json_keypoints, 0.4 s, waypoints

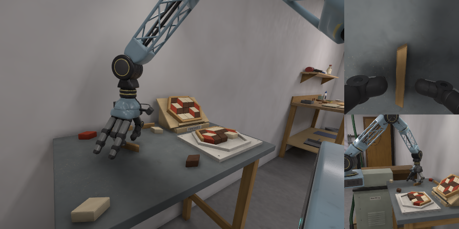R 697 51 31, 1 -1 -100, -37 93 -1, 36, tips 0 -31 158, 30 117 164, 0 28 160, -30 120 161. Base. Camera 183 343 295, 68 -69 -24, -70 -71 7
{"arm": {"points": [696.6, 51.7, 151.4, 707.7, 25.1, 31.6, 687.0, 77.1, 31.2], "thumb": [0.0, -31.1, 158.2], "index": [30.3, 116.8, 163.9], "middle": [0.0, 28.1, 160.3], "ring": [-30.3, 120.1, 160.8]}, "base": [0.0, 0.0, 0.000]}

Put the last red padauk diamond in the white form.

{"arm": {"points": [711.9, 54.4, 189.2, 708.0, 31.1, 67.7, 707.5, 91.4, 71.2], "thumb": [0.0, -33.1, 158.6], "index": [30.3, 124.3, 157.8], "middle": [0.0, 30.4, 160.2], "ring": [-30.3, 124.0, 157.9]}}
